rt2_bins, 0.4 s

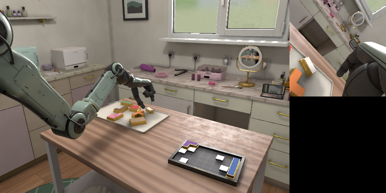R 772 -151 100, 8 -37 -93, 92 -32 21, 37, tips 19 17 148, 20 94 150, 8 52 89, -13 49 80. Base. Camera -239 -572 520, 87 37 -33, 39 -92 -3

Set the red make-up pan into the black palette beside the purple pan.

0 165 181 119 113 161 167 173 128 128 128 128 128 128 128 128 128 128 128 128 128 128 128
